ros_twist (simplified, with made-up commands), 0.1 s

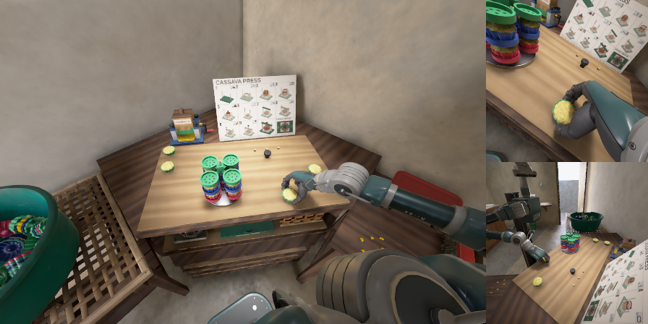R 330 -351 39, 4 26 -97, 98 -18 0, 49, tips 15 15 125, 24 78 126, 6 78 126, -10 40 65, -21 39 58. Base. Head -28 46. Camera 121 -43 554, 61 -32 -72, -47 -88 0

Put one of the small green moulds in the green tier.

twist: {linear: {x: 0.003, y: -0.002, z: 0.023}, angular: {x: 0.00, y: 0.00, z: 0.00}}
gripper: {position: 0.033}
thumb: {thumb_x: 0.000, thumb_y: 0.000, thumb_z: 0.000}
index: {index_x: -0.002, index_y: -0.009, index_z: 0.001}
middle: {middle_x: 0.000, middle_y: -0.015, middle_z: -0.001}
ring: {ring_x: 0.000, ring_y: -0.002, ring_z: -0.016}
little: {little_x: 0.003, little_y: 0.005, little_z: -0.011}
cmd_vel: {linear: {x: 0.000, y: 0.000}, angular: {z: 0.00}}
head: {pan: 0.00, tilt: 0.00}
